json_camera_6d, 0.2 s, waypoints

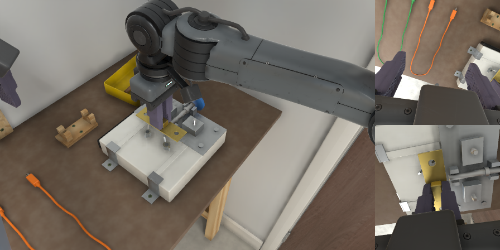R -55 -13 617, -3 65 76, 61 -58 53, 15. L -266 -4 380, -11 62 78, 44 -67 60, 94. Camera 1412, 2 -66 -75
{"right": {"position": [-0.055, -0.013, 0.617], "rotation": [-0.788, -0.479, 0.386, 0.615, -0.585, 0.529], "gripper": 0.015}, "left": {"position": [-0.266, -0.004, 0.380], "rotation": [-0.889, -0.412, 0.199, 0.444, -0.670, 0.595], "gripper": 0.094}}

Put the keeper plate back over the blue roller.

{"right": {"position": [-0.029, -0.038, 0.638], "rotation": [-0.788, -0.479, 0.387, 0.615, -0.586, 0.527], "gripper": 0.000}, "left": {"position": [-0.266, -0.004, 0.380], "rotation": [-0.889, -0.413, 0.199, 0.444, -0.669, 0.596], "gripper": 0.094}}
